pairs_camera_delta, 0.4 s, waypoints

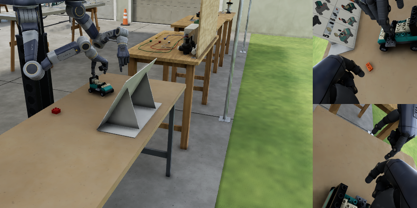R -345 -183 1809, -2 91 41, 62 -31 72, 46, tips 15 4 123, 15 87 122, 6 43 74, -10 40 66, -22 39 59. L -232 -237 1941, -4 92 40, -16 -40 90, 55, tips 15 1 125, 15 -94 126, 6 -44 74, -10 -40 66, -21 -39 60. Base. Camera 684, 4 -92 -40

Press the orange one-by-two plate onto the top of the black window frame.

R: position x=+70 y=+20 z=+0 rotation rx=-1.1 ry=+15.1 rz=+6.9 grip=-23 thumb thumb_x=+2 thumb_y=+18 thumb_z=-17 index index_x=+1 index_y=-17 index_z=-15 middle middle_x=+0 middle_y=+0 middle_z=+0 ring ring_x=+0 ring_y=+0 ring_z=+0 little little_x=+1 little_y=+0 little_z=+0 | L: position x=+0 y=+0 z=+0 grip=+1 thumb thumb_x=+0 thumb_y=+0 thumb_z=+0 index index_x=+0 index_y=-1 index_z=+0 middle middle_x=+0 middle_y=+0 middle_z=+0 ring ring_x=+0 ring_y=+0 ring_z=+0 little little_x=+1 little_y=+0 little_z=+0 | base forward=+0 left=+0 turn_left=+0.0
